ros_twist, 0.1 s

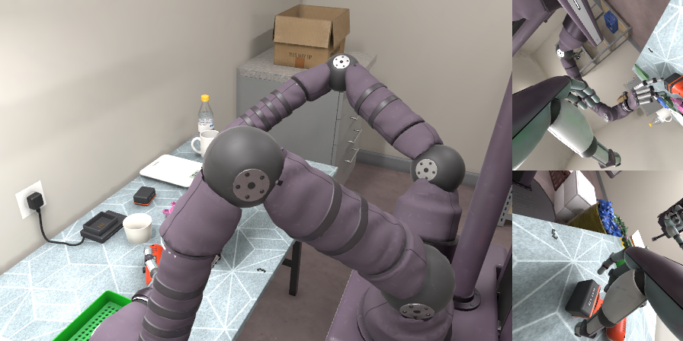R 572 -53 745, 27 20 -94, -59 81 0, 64, tips 15 -13 140, 15 97 141, 6 35 80, -9 32 70, -22 32 63. L 509 203 924, 62 -78 3, 78 62 0, 95, tips 15 13 140, 21 -97 141, 4 -97 140, -12 -98 136, -27 -100 121. Camera 85 770 1505, 35 -79 -50, -91 -42 2

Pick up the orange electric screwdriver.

right_twist: {linear: {x: 0.017, y: 0.015, z: -0.063}, angular: {x: 0.00, y: 0.00, z: 0.00}}
right_gripper: {position: 0.064}
right_thumb: {thumb_x: 0.000, thumb_y: 0.000, thumb_z: 0.000}
right_index: {index_x: 0.000, index_y: 0.000, index_z: 0.000}
right_middle: {middle_x: 0.000, middle_y: 0.000, middle_z: 0.000}
right_ring: {ring_x: 0.000, ring_y: 0.000, ring_z: 0.000}
right_little: {little_x: 0.000, little_y: 0.000, little_z: 0.000}
left_twist: {linear: {x: 0.000, y: 0.000, z: 0.000}, angular: {x: 0.00, y: 0.00, z: 0.00}}
left_gripper: {position: 0.095}
left_thumb: {thumb_x: 0.000, thumb_y: 0.000, thumb_z: 0.000}
left_index: {index_x: 0.000, index_y: 0.000, index_z: 0.000}
left_middle: {middle_x: 0.000, middle_y: 0.000, middle_z: 0.000}
left_ring: {ring_x: 0.000, ring_y: 0.000, ring_z: 0.000}
left_little: {little_x: 0.000, little_y: 0.000, little_z: 0.000}
